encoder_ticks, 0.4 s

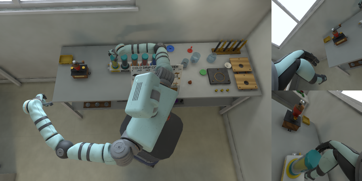R joints 30 65 -38 93 59 -65 67, 521 -400 180, 1 0 -100, 98 -22 1, 70, tips 10 -1 104, 20 81 106, 4 82 106. L joints 71 41 -42 61 96 -80 15, 651 194 359, 0 0 -100, -83 56 0, 40, tips 13 -13 105, 18 -66 105, 4 -65 105. Torso joints 351. Base. Camera -52 251 1419, 19 -35 -92, -88 -47 -1
2391,2785,1620,3107,2717,1310,2813,70,10,-1,104,20,81,106,4,82,106,2855,2520,1573,2740,3138,1139,2217,40,13,-13,105,18,-66,105,4,-65,105,351,0,0,2048

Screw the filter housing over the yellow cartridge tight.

2417,2846,1642,3158,2815,1276,2773,81,13,-11,103,18,89,104,4,90,105,2855,2520,1573,2741,3138,1139,2217,40,13,-13,105,18,-66,106,4,-65,105,351,0,0,2048
